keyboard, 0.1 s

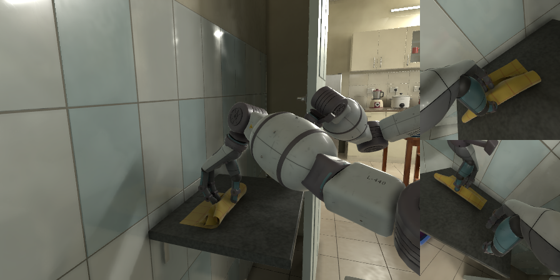R 259 264 864, -1 100 1, -93 -1 36, 41, tips 21 27 154, 33 89 155, 9 88 154. L 31 308 748, 13 99 -6, 90 -14 -41, 38, tips 21 -29 153, 33 -87 155, 9 -88 155. Base. Camera 356, -1 17 98, 100 4 0

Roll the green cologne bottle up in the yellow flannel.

L> a3 w1 k2 l3 x2
